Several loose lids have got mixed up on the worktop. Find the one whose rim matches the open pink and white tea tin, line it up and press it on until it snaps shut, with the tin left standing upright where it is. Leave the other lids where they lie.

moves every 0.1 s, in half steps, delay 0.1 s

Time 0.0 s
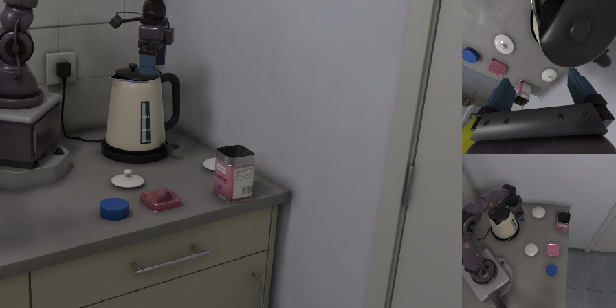C521 R460623711500600500513500599094e400534692

hold
R504500484500496500500
R508500459500490500500
R512500434500484500500
R517500417500480500500
R519500406500476500500
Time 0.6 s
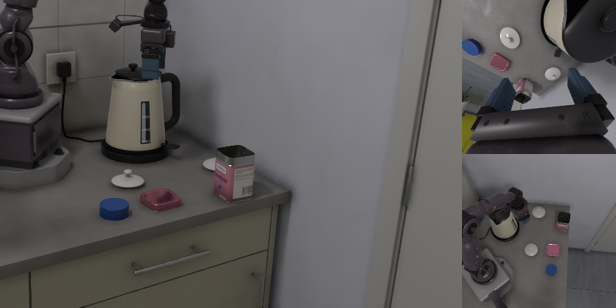C521 R462623700500600500504500600094e400533690

R519500400500474500500
R520502399500476500500
R520504402499476499500
R519514403499474499500
R519528406500474500500
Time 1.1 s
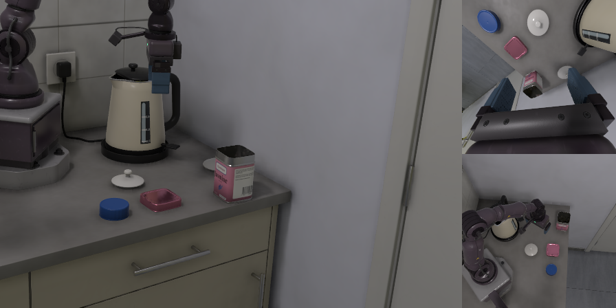C521 R467624673500600500481500598094e404534685

R517546414499474501500
R516564427499474499500
R512580443499474499500
R508592461499476499500
R505598477499476499500
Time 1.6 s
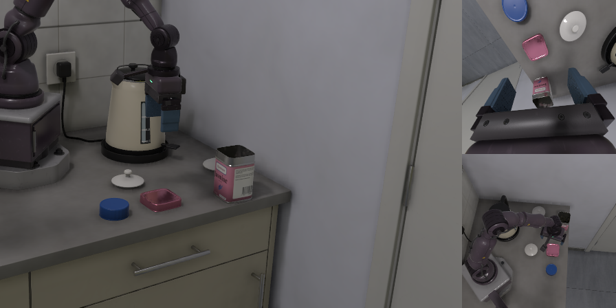C521 R471641653500600500457500590094e418541677

R504600487500474500500
R503596491500478500500
R501590493499482499500
R501576496499488499500
R500558497
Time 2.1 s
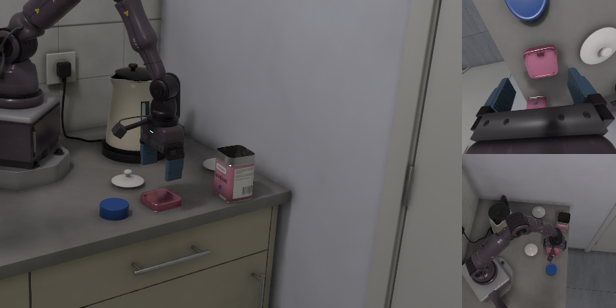C521 R472667649500600500440500580094e433554668

R501536499
R501514499500500500500
hold
hold
R500516506
R503532511
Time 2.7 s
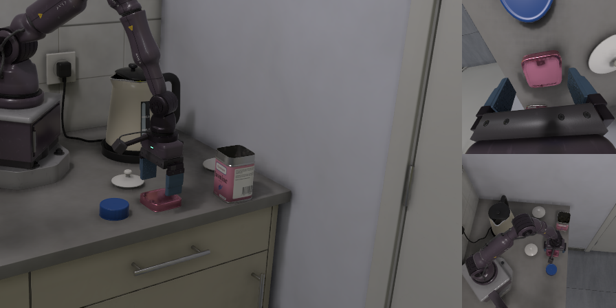C521 R472674649500600500439500579094e438560665

R505542510
R503542506
R502534504
R500522503
R500512500
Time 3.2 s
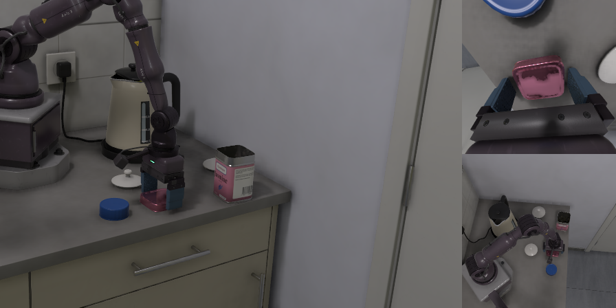C521 R473684651500600500439500579094e443567664

hold
hold
R500498500500502500460
R500498500500502500460
R500500500500500500460
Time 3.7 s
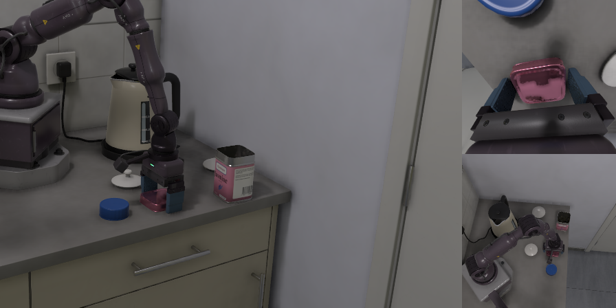C521 R473685651500600500440500580094e443568664

hold
hold
R500500500500500500460
R500500500500500500490
R500500500500500500490
R500500500500500500490
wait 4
R503474500
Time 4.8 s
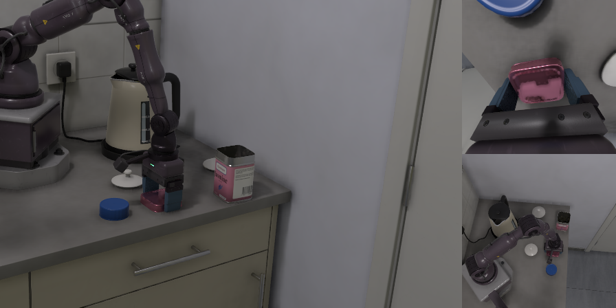C521 R473685651500600500440500580081e443568664

R506446503
R517426508500502500500
R532416513500504500500
R546414518500506500500
R553418522
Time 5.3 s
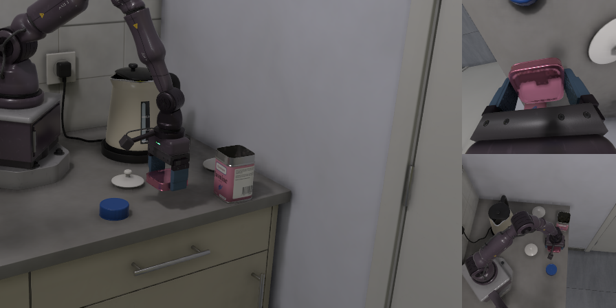C521 R477670652500600500441500581081e438559668

R560422526500504500500
R565428527500506500500
R573440533500506500500e514508529
R582456535500506500500e526524527
R582478535500504500500e536538520
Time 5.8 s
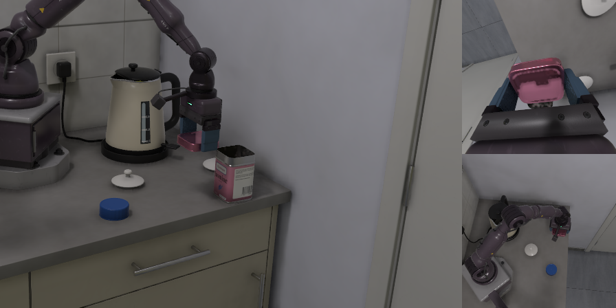C521 R494649660500600500445500584081e437555677

R576498533501504499500
R562510527
R545514520
R526514510
R510512504
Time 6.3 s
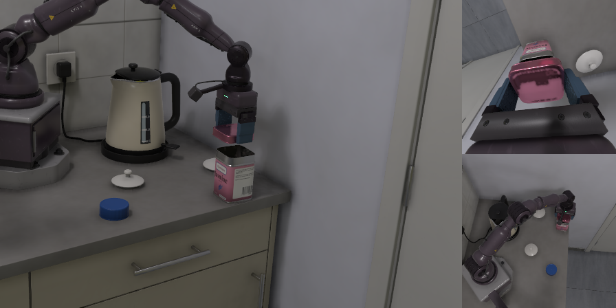C521 R513648667500600500448500585081e446567680

R503508500
R503506500
hold
R500502500
hold
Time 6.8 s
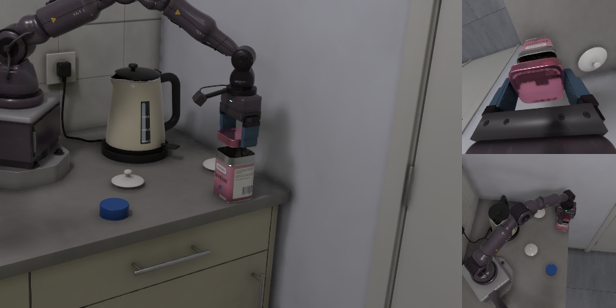C521 R514650668500600500448500585081e447569680

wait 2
R497512500
R497522500
R497526500
R500522500
R500516500
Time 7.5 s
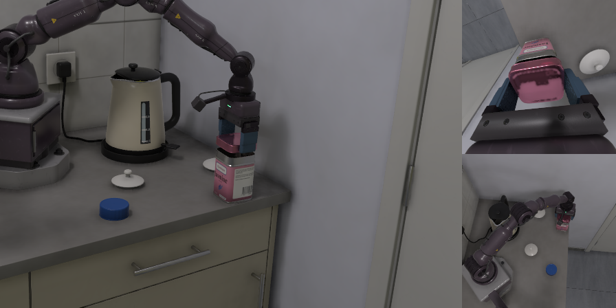C521 R514654668500600500448500585081e448570680

R500512500
R500510500
R500510500
hold
hold
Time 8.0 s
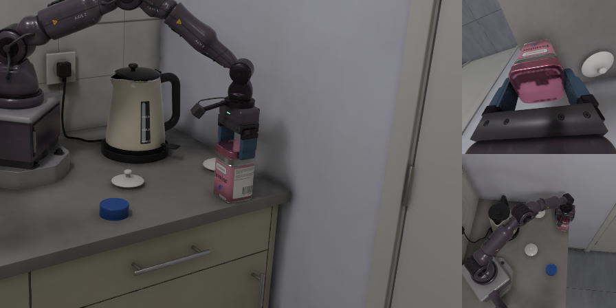C521 R514658668500600500448500585081e449572680

hold
R500508500
R500516500
R500518500
R500518500
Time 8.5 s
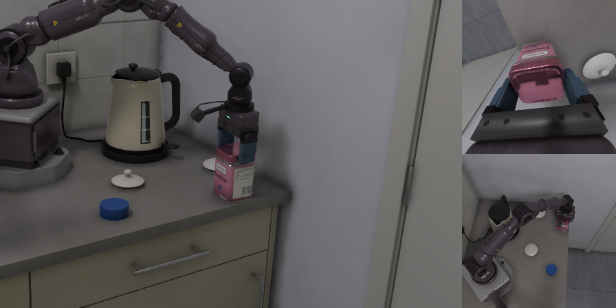C521 R514660668500600500448500585081e450573680

R500522500
R499528501
R499528501
R497528500
R497528500
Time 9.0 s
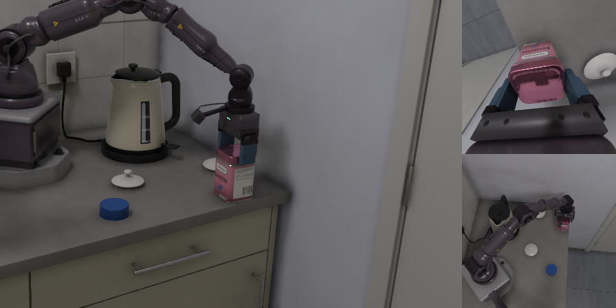C521 R514661668501600500448500585082e450574680

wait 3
R497512500
R497500500
R499494499
R500492500
R501492501
R500494500
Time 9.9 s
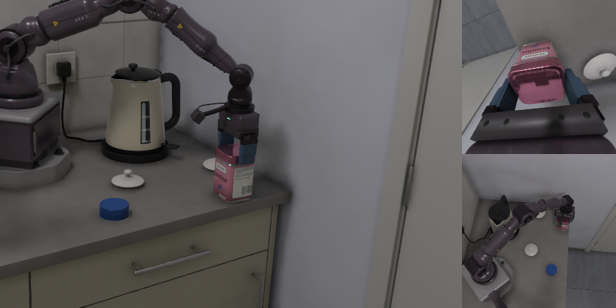C521 R514661668500600500448500585081e450574680

hold
hold
hold
R501504501
R501508501500500500513
R500506500
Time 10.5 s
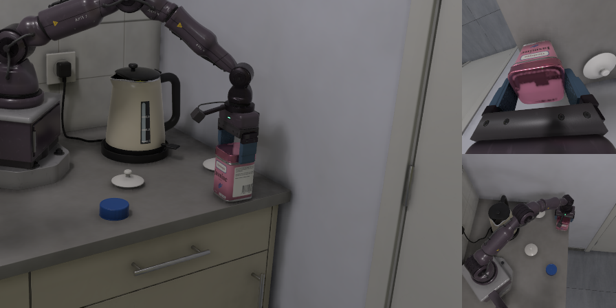C521 R514660668500600500448500585081e450574680

hold
hold
R500496500
R500476500
R496454502
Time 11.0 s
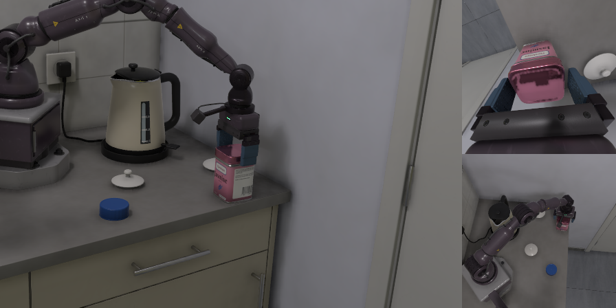C521 R514660668500600500448500585094e450574680

R482436502
R469428504
R463438504
R463454504
R477476504
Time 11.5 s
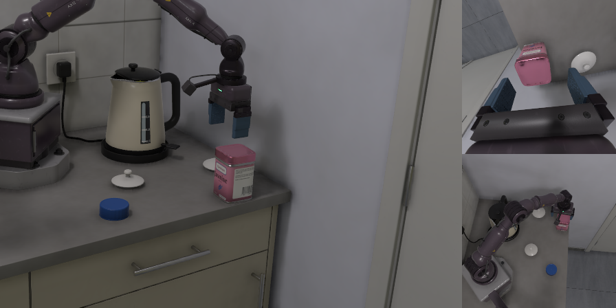C521 R507644669501600500448500585094e442561681

R493494502
hold
R500500500
hold
hold
